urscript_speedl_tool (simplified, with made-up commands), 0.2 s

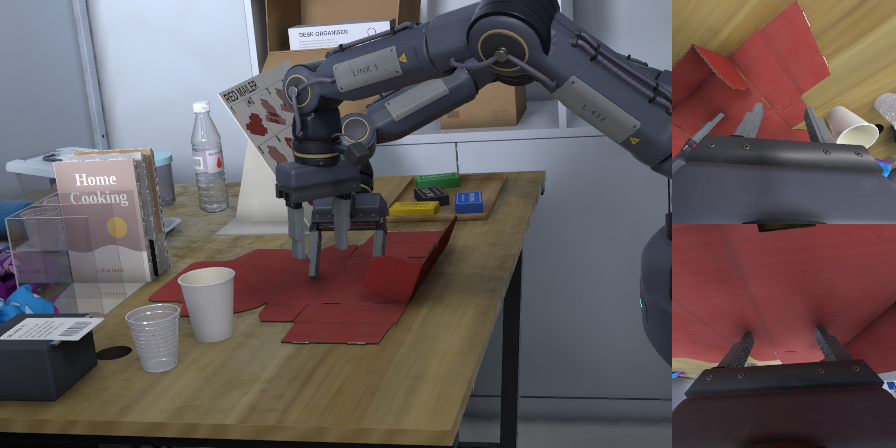R -39 528 1662, -16 81 -56, 96 0 -27, 90. L -66 437 1507, -7 100 1, -83 -5 -55, 60. Base. Camera 1296, -3 26 96, 100 10 0

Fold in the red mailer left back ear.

right: speedl(in_tool([0.000, 0.000, 0.000, 0.00, 0.00, 0.00]), a=5)
right: rq_move(46)
left: speedl(in_tool([-0.065, 0.085, 0.031, 0.07, 0.02, -0.71]), a=5)
left: rq_move(116)
set_base([0.000, 0.000, 0.00])
